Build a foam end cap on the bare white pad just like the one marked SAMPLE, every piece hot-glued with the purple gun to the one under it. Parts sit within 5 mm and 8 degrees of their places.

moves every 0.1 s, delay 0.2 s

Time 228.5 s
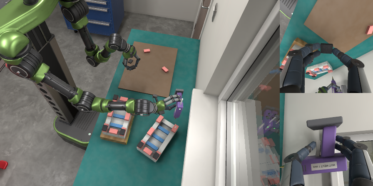C557 R557763406594500534500400500047t500465645i512531647m488527646e422767407 L490773479515598484591493541030t500524645i512476646m488477647e423787510

R494497537 L570485522500479502500
R494497538 L570487522500479504500
R494498538 L571489522501480505500
R494498537 L571491522501481505500
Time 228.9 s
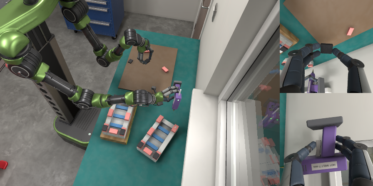C557 R555761421594500534500400500047t500465645i512531647m488527647e420769413 L517765488521597487574493567031t500524645i512476646m488477646e443780505

R494498537 L572492522501481505500
R494500537500499500500 L571493522500482505500
R494502537t500505500 L571495521500483504500
R494503536 L569496521500484504500
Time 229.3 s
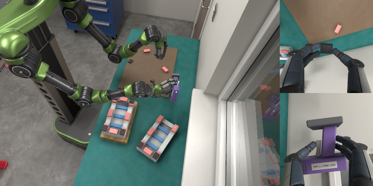C557 R553761434594500534500400500047t500465645i512531647m488527647e419771418 L542761496517598492556497582031t500524645i512476646m488477646e464767504

R494505534 L563497519501485502500
R494508529 L554497516501487501500
R495509518 L538498511500491500500
R496509509 L524499507500494499500
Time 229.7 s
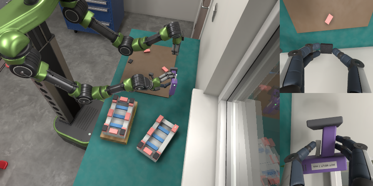C557 R552763447594501534500400500048t500465646i512531647m488527647e417772424 L567760504511599495539500592031t500524645i512476646m488477646e481749506

L510500503
R498502500 L503500500
hold
hold
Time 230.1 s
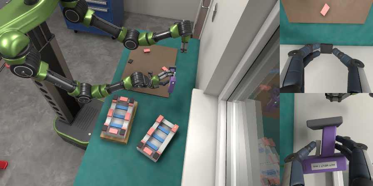C557 R551766452594500534500400500048t500464646i512531647m488527647e416773425 L578760508511599496530500595031t500524645i512476646m488477646e488738507

hold
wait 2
L498498498
hold
hold
